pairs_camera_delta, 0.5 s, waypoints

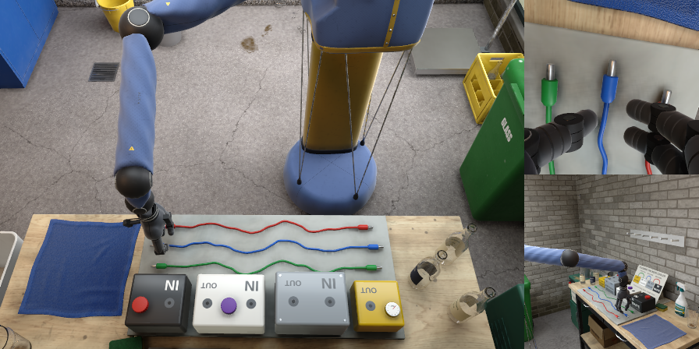R -312 207 1316, 6 53 85, -7 -84 53, 27, tips 0 -26 177, 15 24 178, -15 24 178. Base. Camera 1283, -2 -53 -85

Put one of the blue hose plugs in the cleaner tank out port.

position x=-19 y=-3 z=-2 rotation rx=+1.4 ry=-0.6 rz=+2.7 grip=+1 thumb thumb_x=+0 thumb_y=+0 thumb_z=+0 index index_x=+0 index_y=+0 index_z=+0 middle middle_x=+0 middle_y=+0 middle_z=+0
